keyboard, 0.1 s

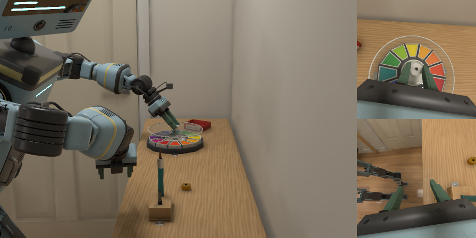R -182 522 1352, -11 77 63, 98 -1 18, 68. L -15 537 1923, 64 75 -17, -27 1 -96, 29. Base. Camera 621, 0 26 97, 100 0 0

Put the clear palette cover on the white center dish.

L> f2 x10
